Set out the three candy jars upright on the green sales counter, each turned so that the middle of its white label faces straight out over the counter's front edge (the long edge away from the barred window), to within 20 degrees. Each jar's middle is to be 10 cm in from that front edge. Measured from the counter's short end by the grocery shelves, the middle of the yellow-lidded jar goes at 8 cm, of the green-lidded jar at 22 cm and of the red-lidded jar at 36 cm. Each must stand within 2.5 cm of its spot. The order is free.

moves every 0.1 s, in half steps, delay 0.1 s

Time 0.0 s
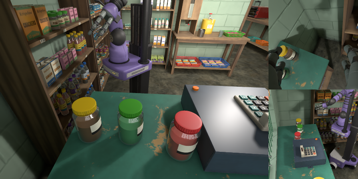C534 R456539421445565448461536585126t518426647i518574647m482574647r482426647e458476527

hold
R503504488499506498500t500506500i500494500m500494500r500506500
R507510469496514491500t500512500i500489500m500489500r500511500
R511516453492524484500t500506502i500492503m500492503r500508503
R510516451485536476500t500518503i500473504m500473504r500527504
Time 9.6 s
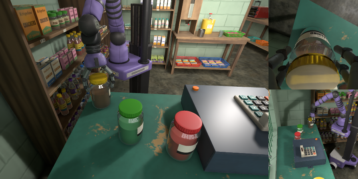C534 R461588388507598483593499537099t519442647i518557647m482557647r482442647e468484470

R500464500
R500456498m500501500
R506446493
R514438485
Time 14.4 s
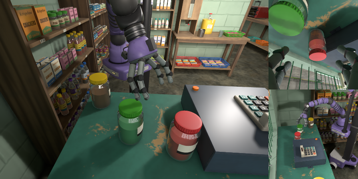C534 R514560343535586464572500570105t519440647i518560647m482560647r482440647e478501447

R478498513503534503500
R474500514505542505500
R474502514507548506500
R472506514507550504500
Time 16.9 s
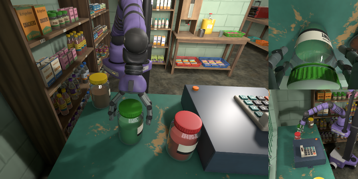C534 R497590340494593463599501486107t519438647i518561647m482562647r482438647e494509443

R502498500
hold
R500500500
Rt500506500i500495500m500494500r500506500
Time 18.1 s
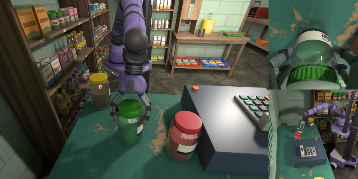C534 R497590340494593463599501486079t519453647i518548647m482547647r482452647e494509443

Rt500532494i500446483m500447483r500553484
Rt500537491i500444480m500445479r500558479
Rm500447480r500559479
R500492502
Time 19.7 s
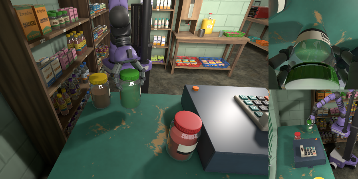C534 R496578379518592467587501550075t520454647i518545646m482543646r482453646e475482474

R497534540502478500500
R498532518502488500500
R501514506
hold
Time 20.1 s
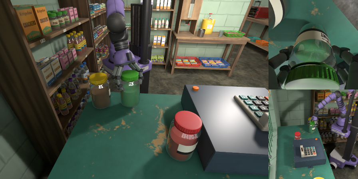C534 R496584385522593470580500560075t520454647i518545646m482543646r482453646e473482474

hold
hold
R500506500501500502500
R500516500503500503500
R500518500503500503500
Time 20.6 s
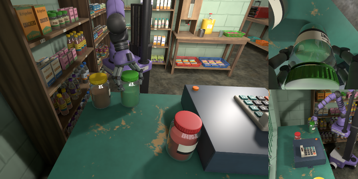C534 R496586385521593471580501560075t520454647i518545646m482543646r482453646e474483473

R500514500
R500510502500500502500t498535492i501445480m501447480r501557480
R500508502i501445480m501447480r501557480
Ri501445481m501447481r501557480
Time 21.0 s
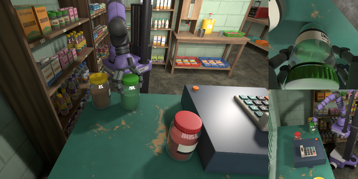C534 R495589385519594472580501560075t520454647i518545646m482543646r482453646e474484471

Ri501445481m501447481r501557480
R500498500i501445481m501447481r501557480
Ri501445480m501447480r501557480
R500500500t499527496i501457489m501458489r501546489
Rt500509500i500484499m500485499r500516499
R500498502t500499500i500501500m500500501r500500501
Rt500499500i500501500m500501500r500499500
Rt500499500i500502500m500501500r500499500
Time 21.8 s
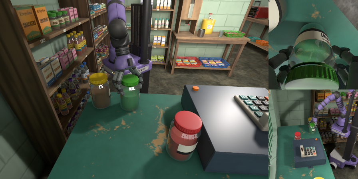C534 R495590385519594472580501560080t520452647i518547646m482545647r482450647e474484471

Rt500499500i500502500m500502500r500499500
R502498500t500495500i500505500m500507500r500496500
R502496500t499489500i500510500m500514500r500490500
R500486500t499486500i500513500m500515500r500486500
R500474500t499491500r500491500
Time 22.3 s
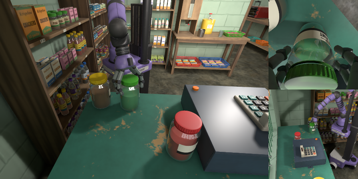C534 R496588385519594472580501560100t519441647i518557647m482557647r482441647e474483472

R500460500t499497500r500497500
R503450497r500501500
R511442478
R525442455500498500500
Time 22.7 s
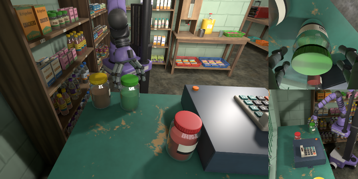C534 R497578383519594471580502560108t518438647i518562647m482562647r482438647e474482475

R536452435495490495500
R541462423488482489500
R542470417487480487500
R544478416487478487500e498536440
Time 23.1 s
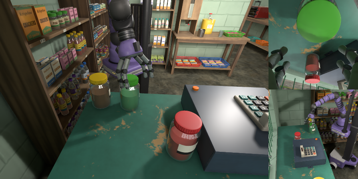C534 R505569367528591468573501568108t518438647i518562647m482562647r482438647e474487465

R545482414485478484500e497544436
R544484416487478485500
R543488416487478485500
R542492419489480485500
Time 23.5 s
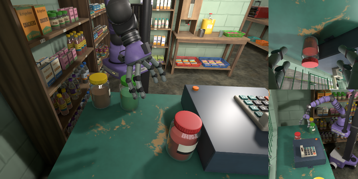C534 R516565348544584467560500580108t518438647i518562647m482562647r482438647e473499449

R536496433491486488500
R528498449494490490500
R515496473
hold
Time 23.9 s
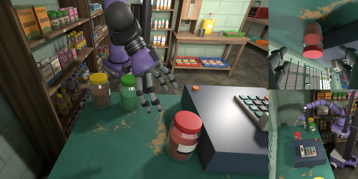C534 R522565336552579468554500584108t518438647i518562647m482562647r482438647e474511439

hold
hold
R512518493
R526538486
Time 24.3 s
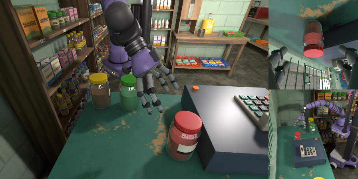C534 R523566336552579467554500584108t518438647i518562647m482562647r482438647e474512438

R538556478
R541564475
R543568473
R541564473
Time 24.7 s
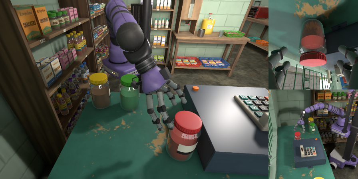C534 R531579331552579467554500584108t518438647i518562647m482562647r482438647e479523432

R536552480
R528540484
R522530487
R515524489
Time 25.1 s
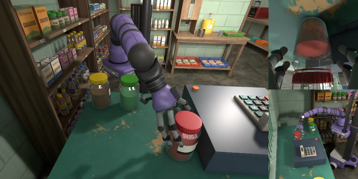C534 R538589326552579467554500584108t518438647i518562647m482562647r482438647e485534427

R510514494
hold
hold
hold
hold
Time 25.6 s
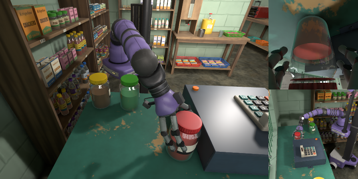C534 R539591326552579467554500584108t518438647i518562647m482562647r482438647e486536427

Rt500503500i500497500m500498500r500502500
Rt500509500i500492500m500493500r500508500
Rt500512500i500488500m500489500r500511500
Ri500488500m500489500r500511500
Rt500506500i500488500m500489500r500511500
Rt500504500i500489500m500489500r500511500
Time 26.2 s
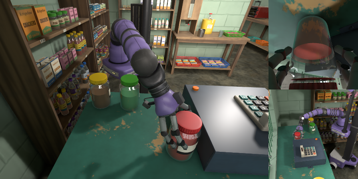C534 R539591326552579467554500584084t518449647i518549647m482551647r482449647e486536427

Rt500494500i500499500m500499500r500501500
Rt500509500i500478498m500480498r500521498
Rt500526498i500457490m500459491r500543491
Rt500538493i500444480m500445481r500557481
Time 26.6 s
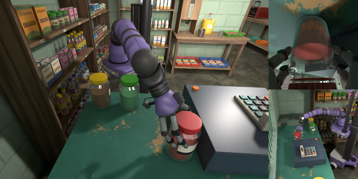C534 R539591326552579467554500584078t518450647i518544647m482544647r482452647e486536427

Rm500447482r500557481
Ri500447481m500448482
R500496502
R500484502
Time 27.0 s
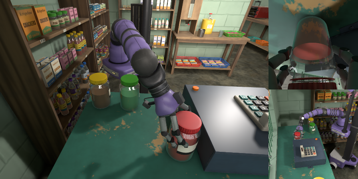C534 R539591326552579467554500584077t518451647i518544647m482544647r482453646e486536427

R499468504
R498450510498502500500
R495442521498506500500
R492454543500508500500e488408542
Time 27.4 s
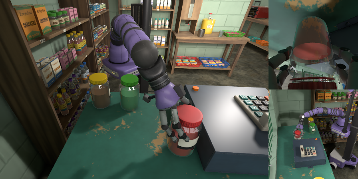C534 R539582328551579466556500583077t518451647i518544647m482544647r482453646e484528430

R491470564500508500500e485394556
R488482577500510500500
R485490589500510500500
R483498599502510500500
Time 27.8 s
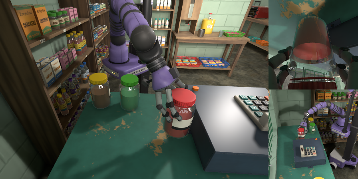C534 R536578344549579462562500579077t518451647i518544647m482544647r482453646e480506444

R484498601502512500500
R484498601502510500500
R482500601502506500500
R483504597
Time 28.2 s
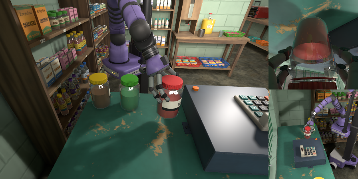C534 R532578366546579458567500574077t518451647i518544647m482544647r482453646e476490460

R485510591e486462558
R489520573502500500500e488476540
R491532545e485494511
R495532521e487504493
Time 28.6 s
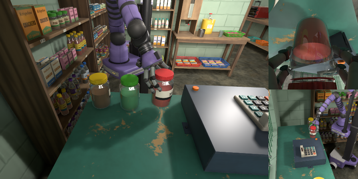C534 R530583381545579458568500573077t518451647i518544647m482544647r482453646e472485468

R498518508e496504493
hold
hold
hold
R500506500
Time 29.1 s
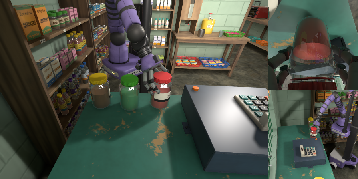C534 R530586382545579459568499574077t518451647i518544647m482544647r482453646e471486467

R500516500
R500518500
R500514502e487508487
R500512502
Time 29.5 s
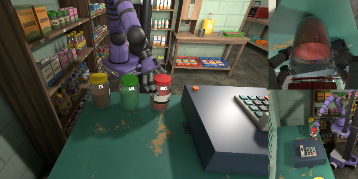C534 R530589382545579459568499574077t518451647i518544647m482544647r482453646e470487464

R498508500
R501502502
R500500502
hold
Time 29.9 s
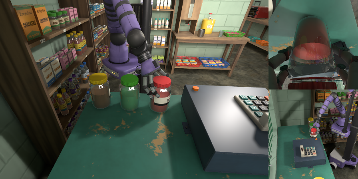C534 R530591382545579459568499574077t518451647i518544647m482544647r482453646e469488463

hold
Rt500518499i500470495m500471495r500531496
R500498500t500500501i500500501m500500501r500500501
Rt500499500i500501500m500501500r500499500
Rt500499500i500501500m500501500r500499500
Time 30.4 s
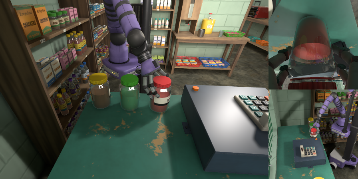C534 R530591382545579459568499574081t519449647i518546647m482546647r482451647e469488463

Rt500499500i500501500m500501500r500499500
R500496502t500498500i500502500m500501500r500498500
Rt500492500i500511500m500511500r500492500
R500500500500502500500t500488499i500515499m500515499r500485499
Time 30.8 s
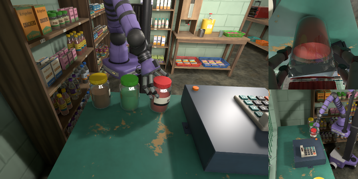C534 R530590382545579459568499574088t519446647i518550647m482549647r482448647e469488464

R502500500501512502500t500492499r500490499
R503500503505524505500
R505498503507534506500i500502500m500502500
R504496501509540506500
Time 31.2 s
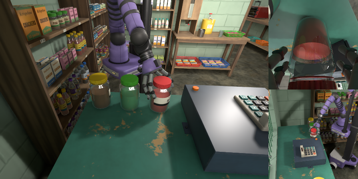C534 R530591383536582455579499562108t519438646i518562646m482562646r482438646e480486468

R504496501508542508500e590496538
R504494501511546507500
R502496499513550505500
R504496499513552505500
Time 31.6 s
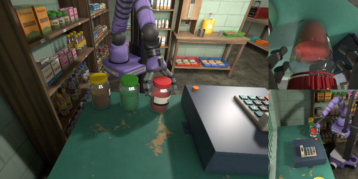C534 R530590382517587453595499531108t519438646i518562646m482562647r482438646e499486475

R504496499513554505500
R505496497514554503500
R505498497514554501500
R502498499515554499500
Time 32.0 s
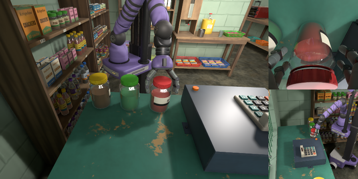C534 R531589382497592460600500491108t519438646i518562646m482562647r482438646e515492478

R502498499513552499500
R503498497513550497500
R501498496511546496500
R500498498509538496500
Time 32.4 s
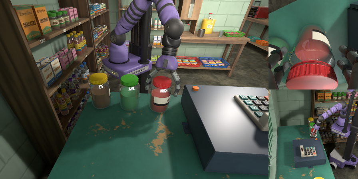C534 R531589382486595473589500455108t519438646i518562646m482562647r482438646e522499475

R500498500505526497500
hold
hold
R500500500
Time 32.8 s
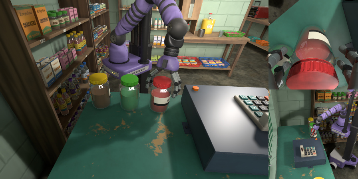C534 R531589382484596477583500445108t519438646i518562646m482562647r482438646e523501473

hold
Rt500506500i500495500m500495500r500507500
Rt500512500i500489500m500490500r500512500
Rt500512500i500488500m500488500r500514500
Ri500488500m500488500r500513500
Rt500504500i500488500m500488500r500512500
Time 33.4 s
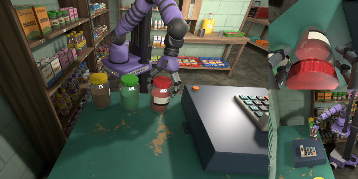C534 R531589382484596477583500445086t519450646i518551646m482552647r482450646e523501473

Rt500503500i500495500m500495500r500501500
Rt500505500i500499500m500501500
Rt500508500m500501500
Rt500509500i500480498m500480498r500522499
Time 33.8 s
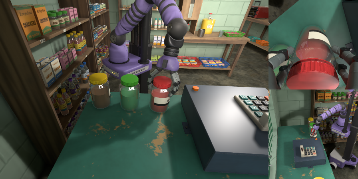C534 R531589382484596477583500445077t519453646i518546646m482547647r482451646e523501473

Rt500523497i500458490m500457490r500542491
Rt500536491i500442478m500441478r500557480
Rt500537491i500444479m500444479
Ri500446479
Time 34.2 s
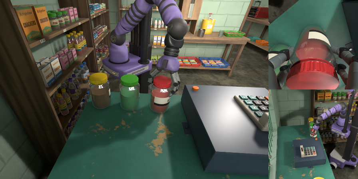C534 R531589382484596477583500445072t519455646i518543646m482544646r482454646e523501473

hold
R500494500
R500482500500496498500
R500476500500486498500
R498480501500468500500
